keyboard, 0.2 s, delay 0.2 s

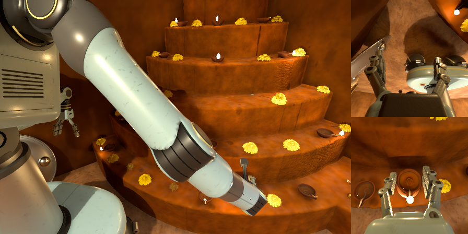R 234 597 541, 19 57 80, 98 -12 -15, 61. L -608 535 837, -7 96 -28, 97 0 -23, 104. Camera 692, -2 47 88, 100 5 0

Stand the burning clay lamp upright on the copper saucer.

R> f13 w2 x4 L> a2 f21 s7 k1
